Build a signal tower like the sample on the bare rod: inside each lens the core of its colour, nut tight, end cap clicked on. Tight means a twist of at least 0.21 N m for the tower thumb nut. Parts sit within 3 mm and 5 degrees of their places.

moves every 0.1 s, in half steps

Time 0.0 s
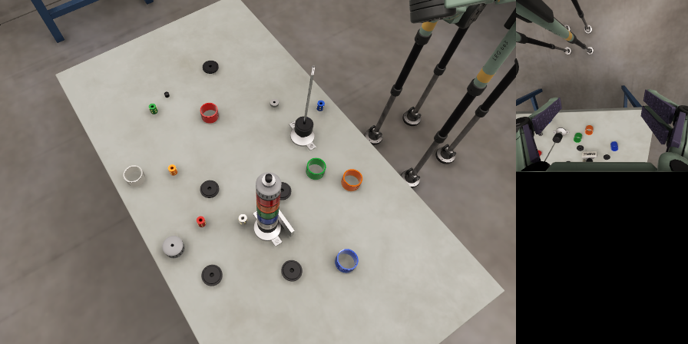C563 R674679412500600500549500413120e594656432

R500500500500500500460
R488508497502502499460
R470520493504504495460
R449534486504506492460
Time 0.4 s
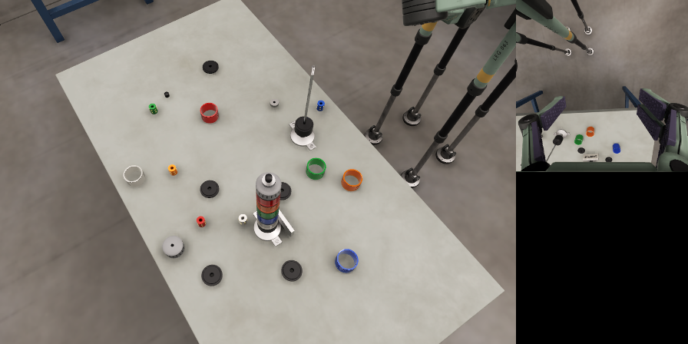C563 R669682411503600502547500412106e591659432

R430544481505506491460
R421550480506508488460e427558543
R421554480506508488460e430548559
R420554481506508488462e437538569
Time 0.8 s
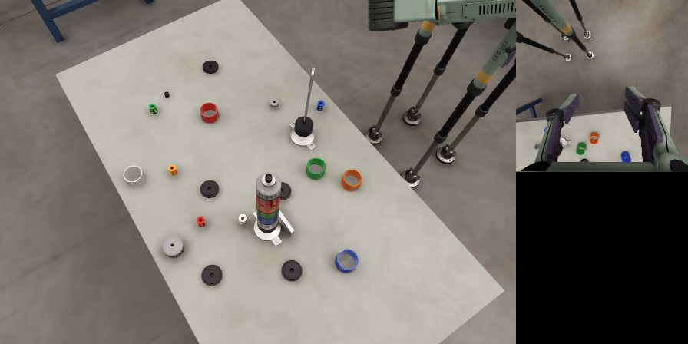C563 R653693407512599505542500409070e576671441

R418554480506508488500e443530577
R420552481505508491500e454518578
R418554482505508491500e459526572
R421554483503508490500e467526566
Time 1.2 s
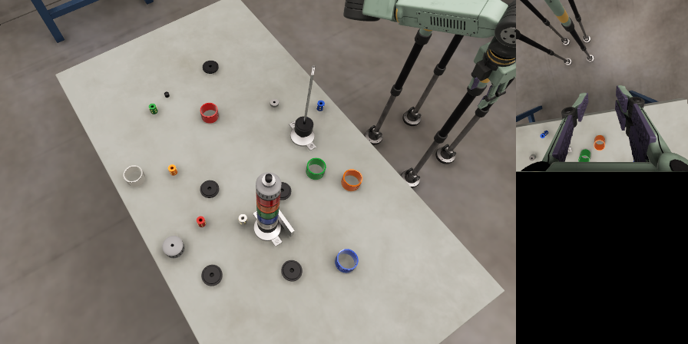C563 R635705403521597509537500407046e566678457

R418556482503508490500e471532560
R419554484503506490500e478522557
R422554484504506492500e482518552
R432548487501508494500e487524535
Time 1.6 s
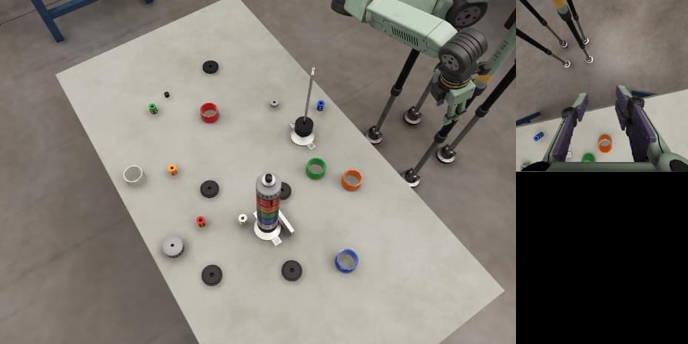C563 R617717399529595510532500405046e560683470

R447540490502506496500e489530521
R465526494e493522511
R488510497500500500500e498506504
hold
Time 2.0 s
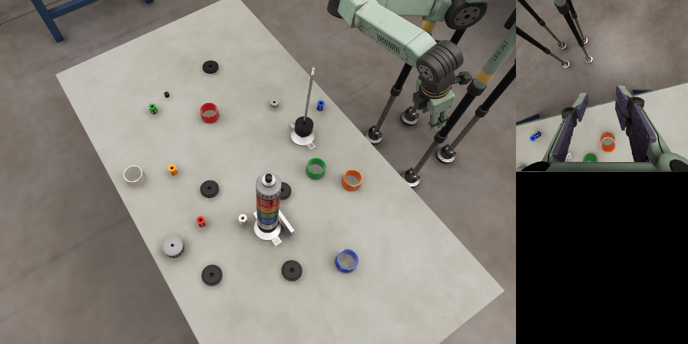C563 R611721398531595510530500405046e559688473

R500498500
hold
hold
hold
B505498500
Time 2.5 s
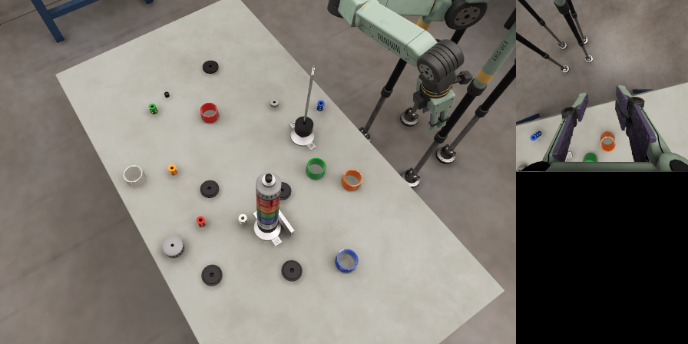C563 R611721398530595510530500405046e559688473

B514495501
B524491502
B533487503
B540484503
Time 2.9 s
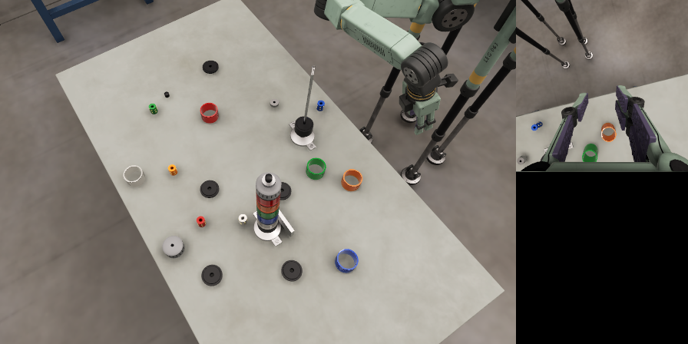C563 R600721396530595510531500405046e549687471

B547482504
B552480504
B557479505
B561477505
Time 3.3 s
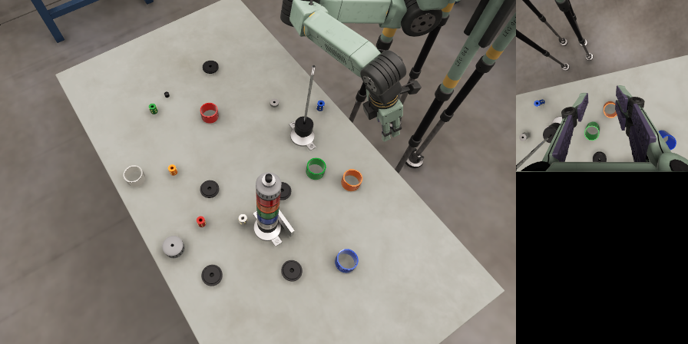C563 R577721391530595510532500405046e526688465

B562476505
B564476505
B564476505
B560477505
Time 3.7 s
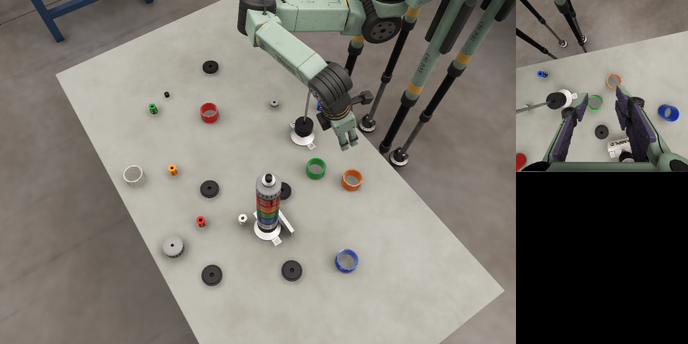C563 R549721385530595511533500406046e498688458

B557478505
B553480505
B548482504
B540485503
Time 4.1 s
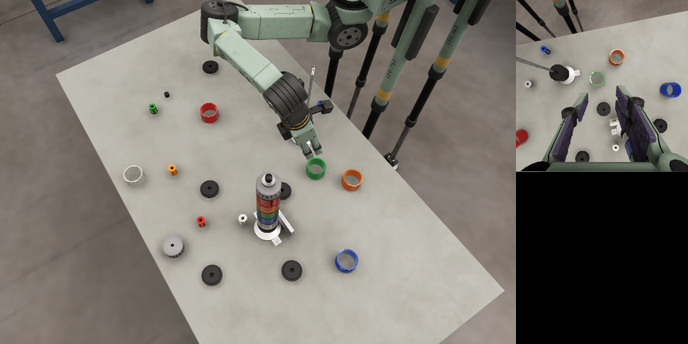C563 R527722379530595511534500406046e474688451

B532487502
B524490502
B514494501
B506498501
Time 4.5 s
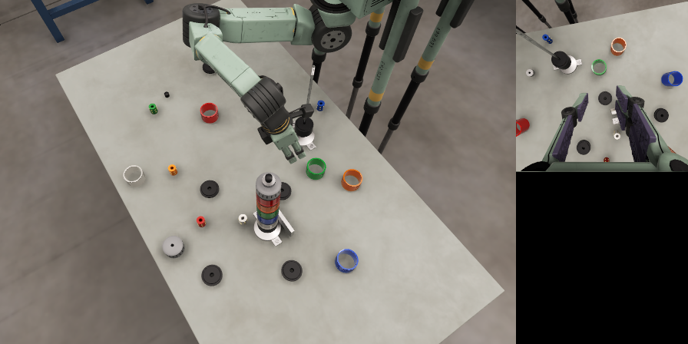C563 R518721377530595511535500406046e462688449

hold
hold
hold
hold
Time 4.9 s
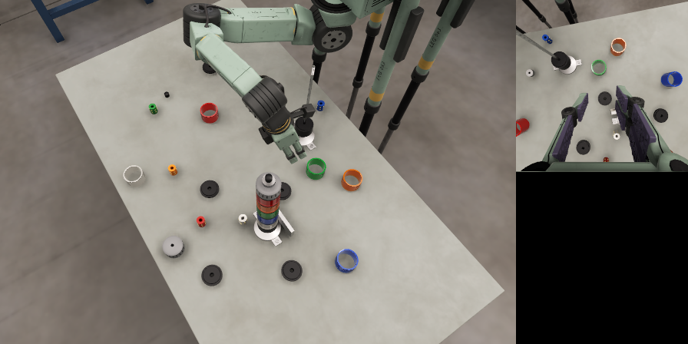C563 R518721377530595511535500406046e462688448

R481514495502502496500
R459528489502506493500
R437544483503510488500
R426552479505512484500
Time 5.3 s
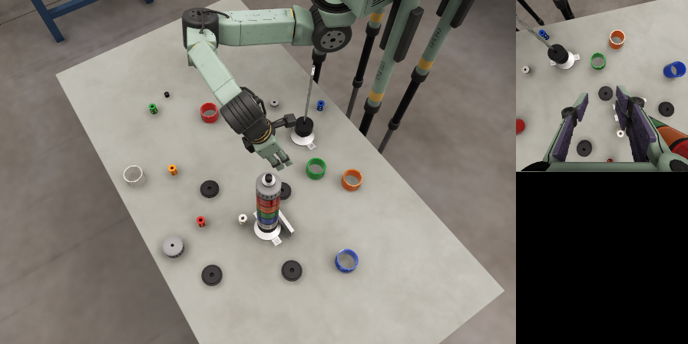C563 R508728374537592512530500405046e461693451

R420558476505514484500
R422560472505514484500
R423562466504514482500
R427562461504514482500
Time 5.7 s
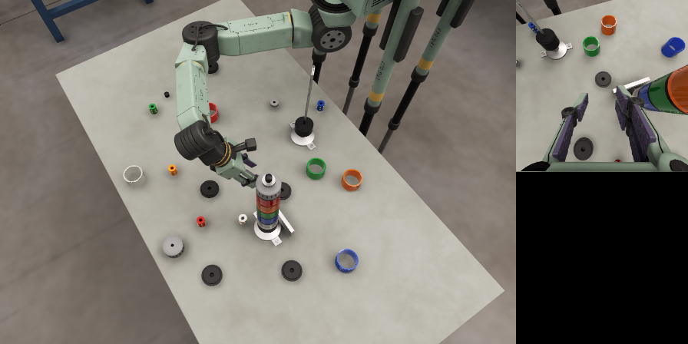C563 R491742368551585510520500402046e460705451

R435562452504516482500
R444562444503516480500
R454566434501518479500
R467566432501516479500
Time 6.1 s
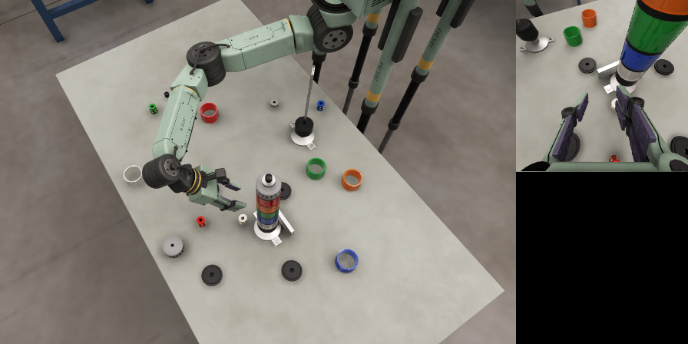C563 R479755356565575505507500400046e462715441

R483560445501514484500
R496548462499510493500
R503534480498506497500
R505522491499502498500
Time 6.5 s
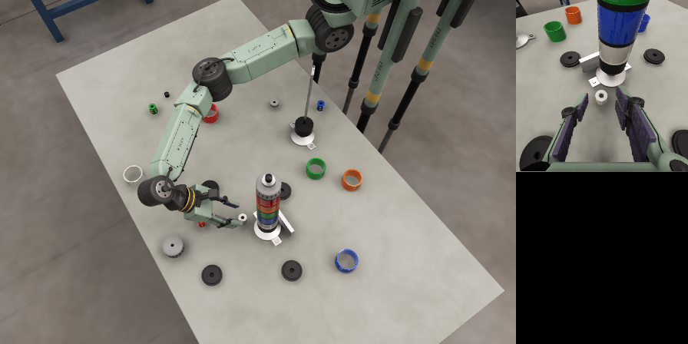C563 R478765349571571501502500400046e466721433

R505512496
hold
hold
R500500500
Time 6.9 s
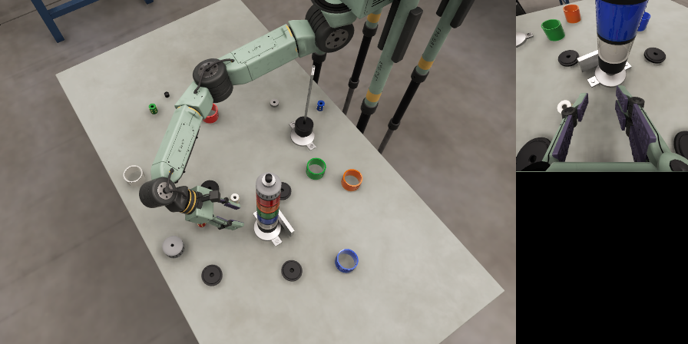C563 R479766349571571501502500400046e466722433

hold
hold
hold
R492492519
R484482538
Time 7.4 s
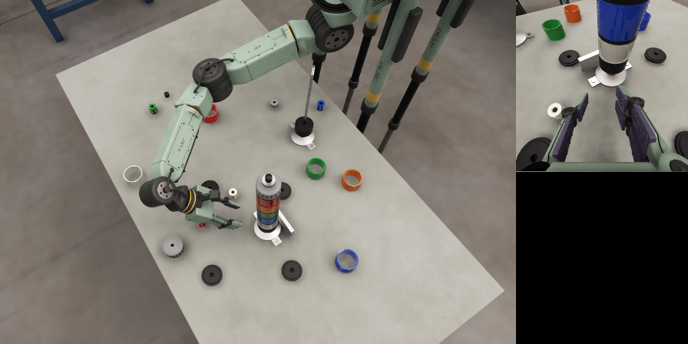C563 R478766350571571501502500400046e466722434

R473474556
R470476566
R482492555
R495510536
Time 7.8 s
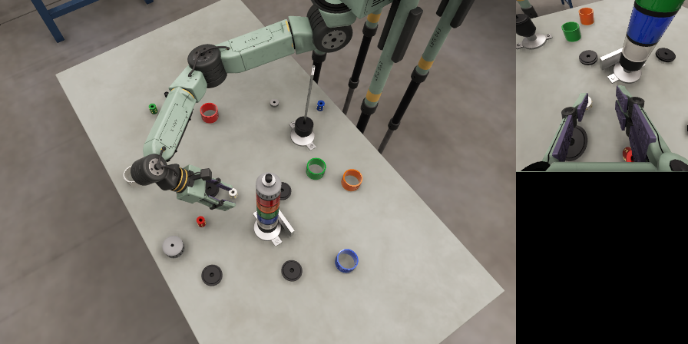C563 R473761362570571501501500400046e462722447

R503518518
R506516505
R506510501
R503506500
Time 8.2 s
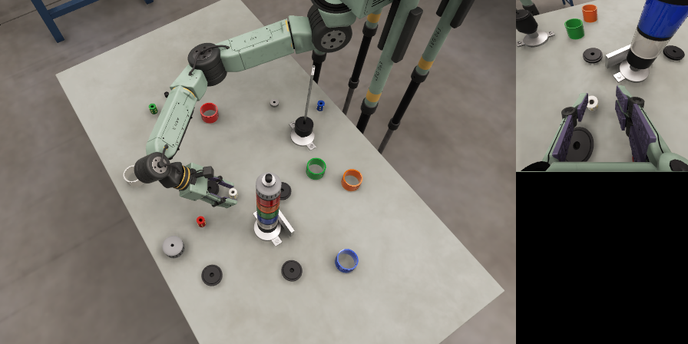C563 R474765365571571501502500400046e462724449

hold
hold
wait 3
R491486512e495486509
R483474523
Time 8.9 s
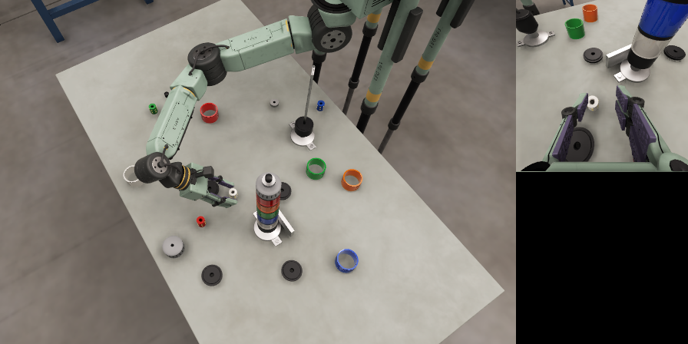C563 R474764366571571501502500400046e461723450

R486484524500498500500
R495504516
R502516509
R505516504
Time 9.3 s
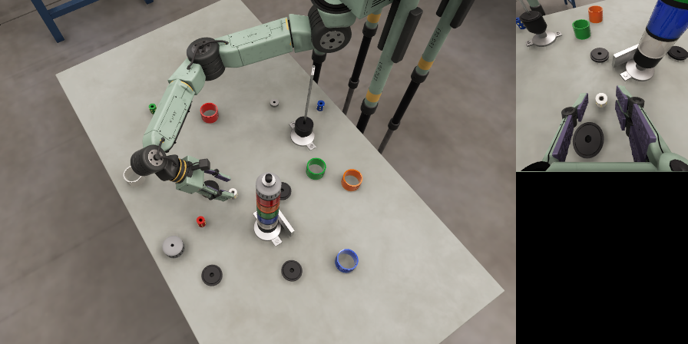C563 R472763369571571502503500400046e461723453

R506510501
R503506500
hold
hold
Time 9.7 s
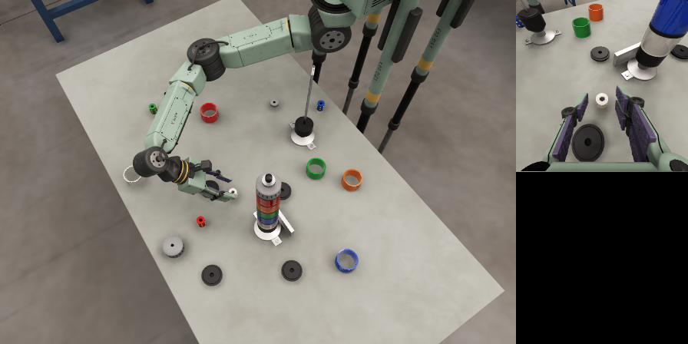C563 R473765370571571502503500400046e461724453

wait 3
R504510499
R507518499
R509524498
R510524500
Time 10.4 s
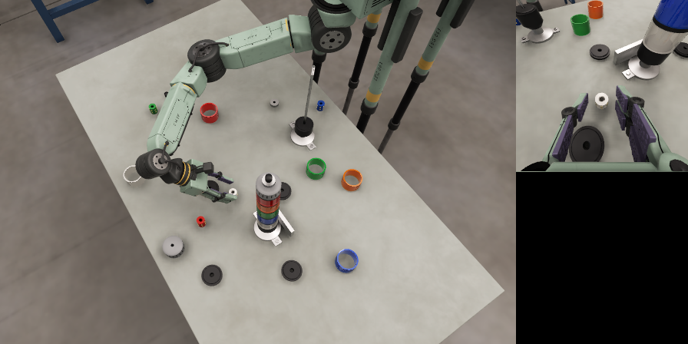C563 R474768369571571502503500400046e461725453

R508522501
R506520501
R504514499
R503508500
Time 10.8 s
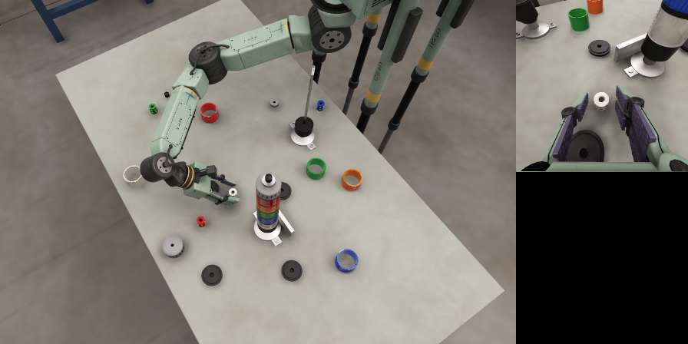C563 R475772369571571502503500400046e462728454

R501504502
hold
hold
hold
R500500500500500500473
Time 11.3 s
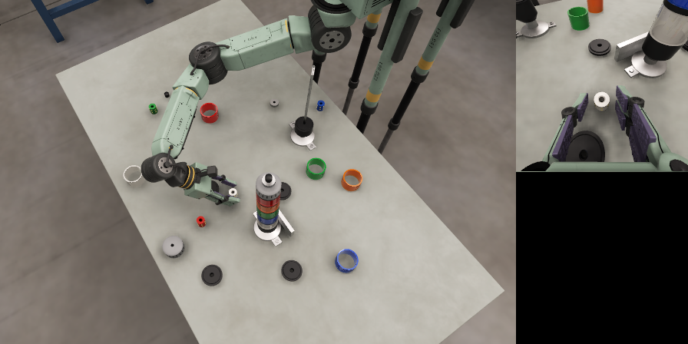C563 R475773370571571502503500400046e462728454

hold
hold
hold
hold
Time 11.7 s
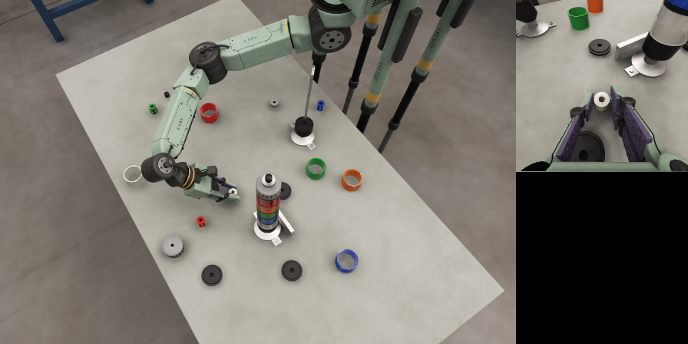C563 R475773370571571502503500400024e462728454

hold
hold
R500500500500500500493
R503486500500500500504
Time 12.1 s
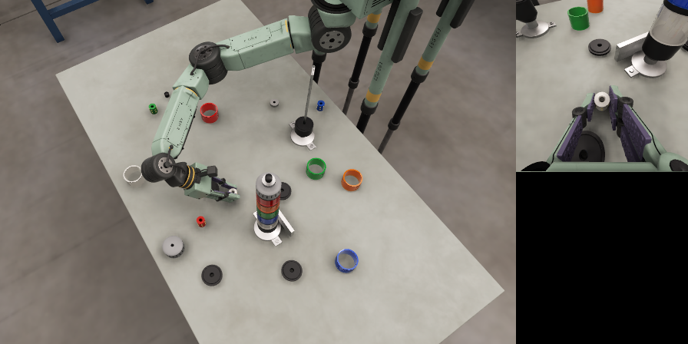C563 R476773370571571502503500400023e462728454

R505464504
R513438510
R524418522500498500500
R536408530499496498500
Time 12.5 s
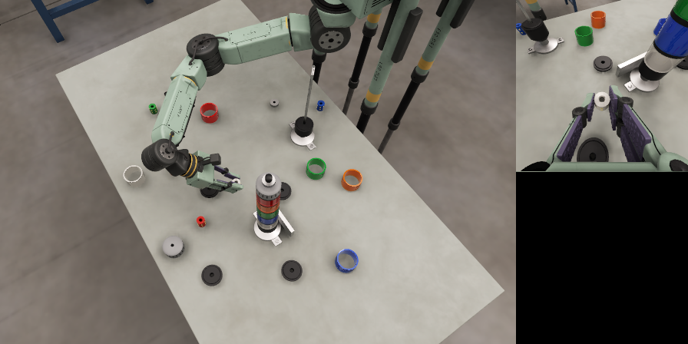C563 R479758373570571502503500400023e460723457

R544410537500494497500
R548414539
R551418539502496499500
R553420542502494499500e496462534
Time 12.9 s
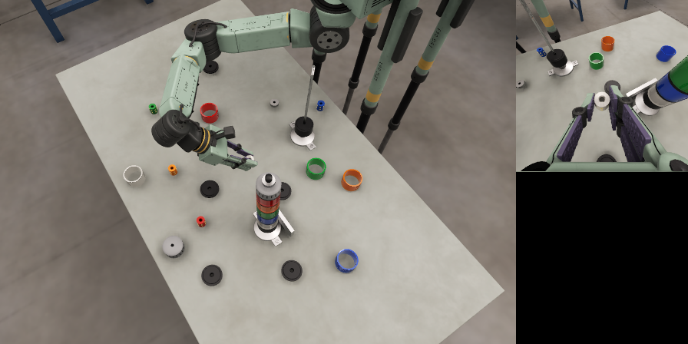C563 R490740381570571505507500400023e459717465

R555422541500494497500
R557420542500494497500
R557422542502494499500
R557420542502494499500
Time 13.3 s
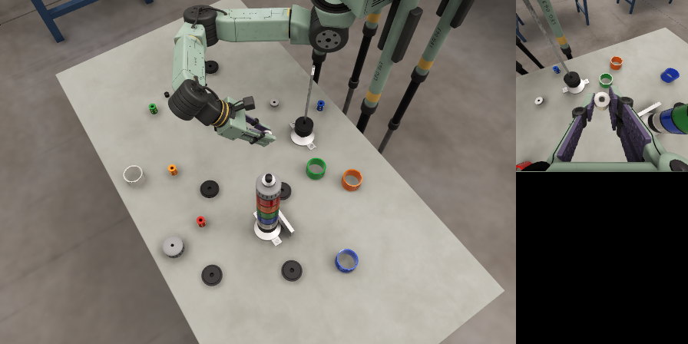C563 R503722390570571508511500401023e458708471

R558422539500494497500
R559420538500494497500e501460512
R559422538500494497500e503454510
R561422539500494497500
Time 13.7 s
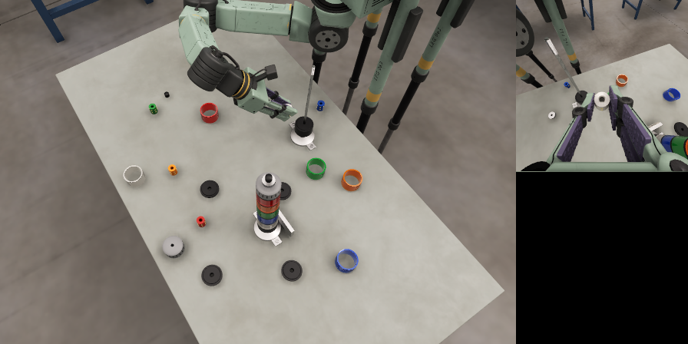C563 R516706399569571510515500401023e459699474

R561424539500494497500
R562424541502494499500
R563426545502494499500e508454504
R562436554500492497500e509460511
